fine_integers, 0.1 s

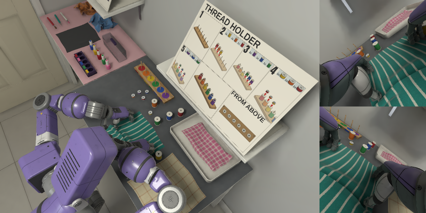R 482 49 21, 3 0 -100, 99 -11 3, 66, tips 15 7 125, 21 88 126, 4 87 125, -13 86 122. L 504 230 22, 2 0 -100, -99 11 -2, 64, tips 15 -7 125, 21 -86 125, 4 -87 125, -13 -87 121. Base. Camera 274 -368 1081, 34 45 -83, 79 -61 0
48249,4924,2148,23256,20796,262,6560,1524,666,12484,2106,8770,12576,390,8681,12535,-1269,8561,12183,50366,23048,2152,-20889,23271,-276,6421,1506,-722,12474,2098,-8633,12548,376,-8654,12543,-1282,-8650,12137,0,0,0

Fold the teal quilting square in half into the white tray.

48609,4900,2148,23254,20795,268,5918,1524,966,12484,2105,8470,12576,390,8381,12535,-1269,8335,12182,50728,23025,2152,-20880,23266,-292,6159,1501,-883,12479,2099,-8469,12547,376,-8554,12543,-1282,-8150,12137,-4,3,1
